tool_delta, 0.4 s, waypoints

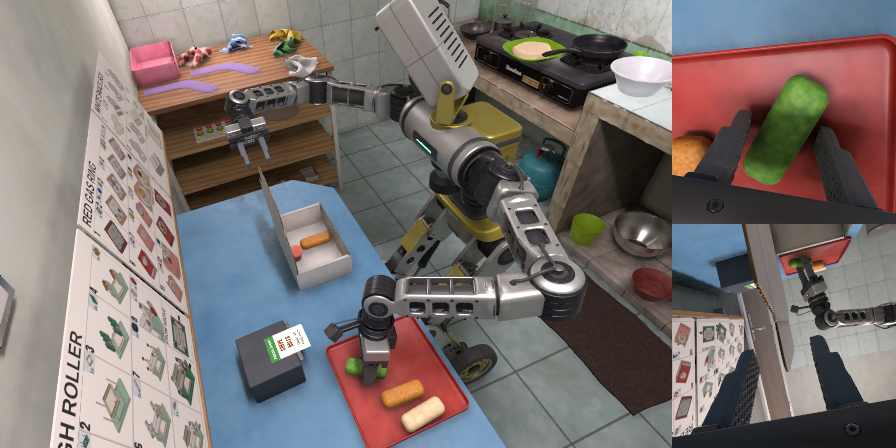R -261 594 902, 34 35 -88, 93 0 36, 43. L -7 810 424, -16 98 -13, -7 12 99, 53. Base. Camera 832, -6 68 73, 100 9 0

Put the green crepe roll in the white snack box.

R500500500 L500500500501500500494
